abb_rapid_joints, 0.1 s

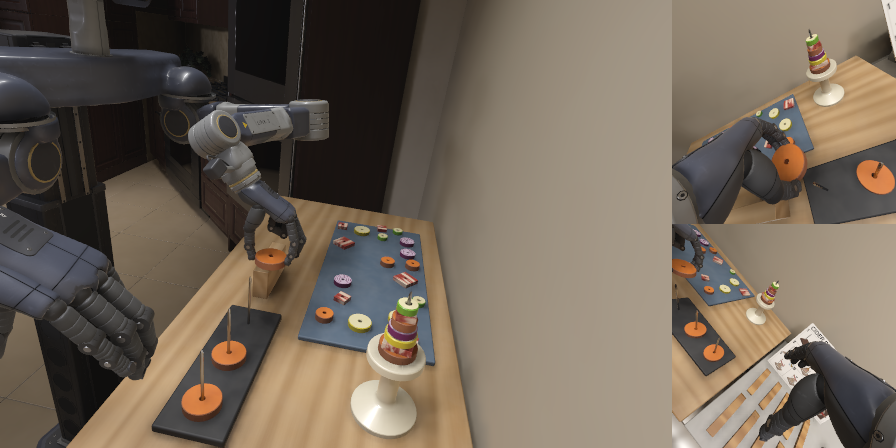R joints 76 82 -42 82 91 -102 -24, 443 -434 273, -1 1 -100, 88 48 0, 96, tips 15 -12 123, 21 106 124, 4 106 125, -13 107 122, -28 104 102. L joints 7 99 -87 104 62 -101 114, 438 -31 164, 4 -11 -99, -95 -33 0, 51, tips 16 -12 125, 23 -78 126, 6 -79 125, -10 -43 56, -22 -42 51. Torso joints 581. Base. Camera 717 -625 542, -24 88 -42, 94 32 12
T_ROB_R: MoveAbsJ [75.7,81.8,-42.1,82.1,90.5,-102.5,-23.8], vmax, fine, tool0;
T_ROB_R: g_MoveTo 96.0;
T_ROB_R: Set_thumb [14.9,-12.0,123.1];
T_ROB_R: Set_index [21.1,105.6,124.2];
T_ROB_R: Set_middle [3.9,106.3,125.3];
T_ROB_R: Set_ring [-12.5,106.7,121.6];
T_ROB_R: Set_little [-28.1,104.4,102.2];
T_ROB_L: MoveAbsJ [7.0,98.6,-86.6,104.0,62.3,-101.5,114.5], vmax, fine, tool0;
T_ROB_L: g_MoveTo 51.0;
T_ROB_L: Set_thumb [15.6,-12.3,124.5];
T_ROB_L: Set_index [23.5,-77.9,125.6];
T_ROB_L: Set_middle [6.2,-78.7,125.0];
T_ROB_L: Set_ring [-10.0,-43.0,55.8];
T_ROB_L: Set_little [-21.8,-41.5,50.6];
Set_torso [581.5];
Set_base [0.0,0.0,0.0];

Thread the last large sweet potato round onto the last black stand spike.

T_ROB_R: MoveAbsJ [75.7,81.7,-42.2,82.3,90.4,-102.3,-23.7], vmax, fine, tool0;
T_ROB_L: MoveAbsJ [1.6,101.2,-90.5,103.8,65.5,-100.5,120.8], vmax, fine, tool0;
T_ROB_L: g_MoveTo 36.0;
T_ROB_L: Set_thumb [15.5,-24.2,123.4];
T_ROB_L: Set_index [23.2,-72.6,124.7];
T_ROB_L: Set_middle [6.2,-72.5,123.8];
T_ROB_L: Set_ring [-10.3,-42.5,56.0];
T_ROB_L: Set_little [-21.3,-41.1,50.9];
Set_torso [582.7];
Set_base [-0.1,-0.1,0.0];
